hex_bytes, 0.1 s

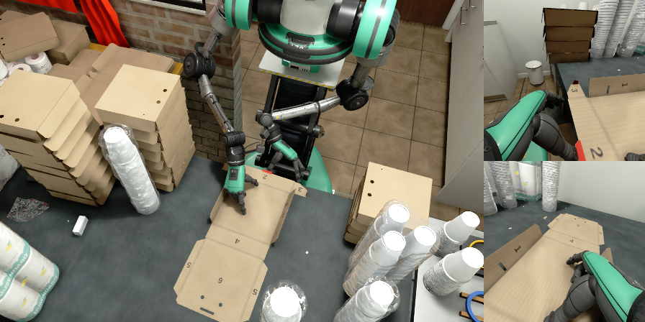R 7 1181 629, 39 90 -16, -36 -1 -93, 76, tips 18 -16 121, 15 105 123, 7 44 74, -10 40 66, -22 39 59. L 134 1204 732, -15 80 -58, -97 0 26, 96, tips 15 13 123, 21 -105 124, 4 -106 125, -13 -107 121, -29 -104 102. Base. Camera 1192, -1 83 55, 100 2 0

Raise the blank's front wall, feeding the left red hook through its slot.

8008008008008008005D880080080080080080080080080080080080080080080083C8007D17EE7EC7F4000800800800800800800800800800800800800800800800800800800
